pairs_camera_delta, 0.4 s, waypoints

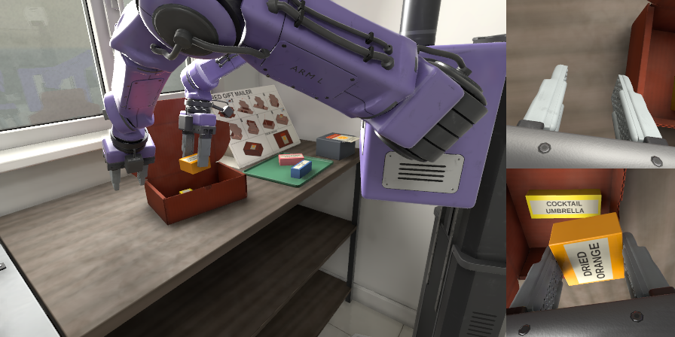R -153 -24 782, -10 97 20, 72 21 -66, 57. L -290 28 690, -30 66 69, 82 -18 54, 45. Base. Camera 382, -4 -94 -35

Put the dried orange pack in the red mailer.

R: position x=-55 y=+30 z=-13 rotation rx=-1.2 ry=+9.5 rz=+5.1 grip=-2 | L: position x=+0 y=+0 z=+0 rotation rx=+0.0 ry=+0.0 rz=+0.1 | base forward=+0 left=+0 turn_left=+0.0
